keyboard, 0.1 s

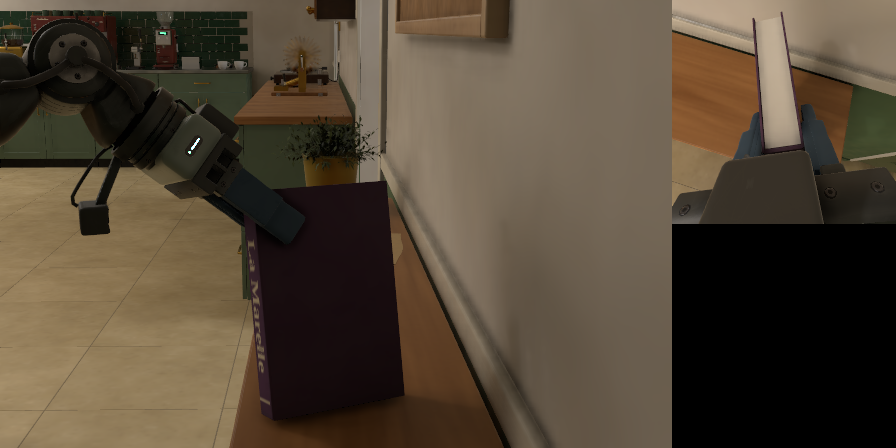R -52 169 748, 75 63 20, 42 -21 -88, 34. Camera 338, 0 22 98, 100 0 0

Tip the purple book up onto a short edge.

> d4 s7 i2 j1 x34
